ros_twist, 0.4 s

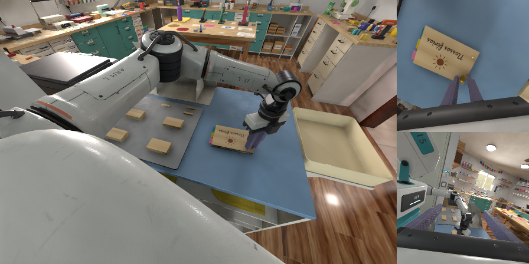R 425 -227 450, 2 100 -7, 99 0 16, 128. L 504 31 36, 0 0 -100, 80 -60 0, 25. Base. Head 34 50. Camera 134 43 474, 54 36 -76, 55 -83 0

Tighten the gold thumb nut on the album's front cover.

right_twist: {linear: {x: 0.000, y: 0.000, z: 0.000}, angular: {x: 0.00, y: 0.00, z: 0.00}}
right_gripper: {position: 0.128}
left_twist: {linear: {x: 0.000, y: 0.000, z: 0.000}, angular: {x: 0.00, y: 0.00, z: 0.00}}
left_gripper: {position: 0.010}
cmd_vel: {linear: {x: 0.000, y: 0.000}, angular: {z: 0.000}}
head: {pan: 0.00, tilt: 0.00}
